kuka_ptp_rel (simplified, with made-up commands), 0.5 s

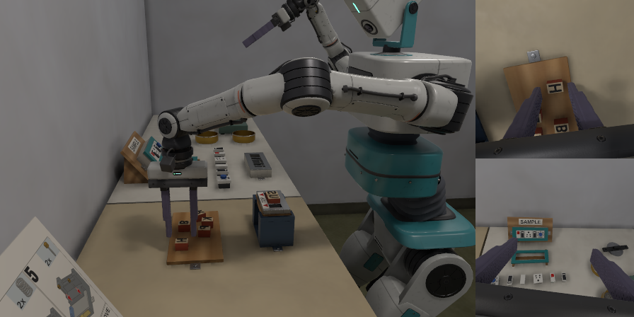R joints 35 93 20 116 -90 93 29, 418 -455 469, 80 -8 -59, -9 -100 1, 128. L joints 102 21 -124 63 -65 70 127, 587 195 61, 0 0 -100, 100 6 0, 46. Torso joints 321. Base. Camera 456 997 505, 0 -95 -31, -100 0 0

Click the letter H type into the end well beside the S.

L: PTP_REL {A1 -2.70, A2 -0.11, A3 -0.31, A4 -0.85, A5 -0.83, A6 -2.57, A7 -0.32}
L: GRIP(13.8)
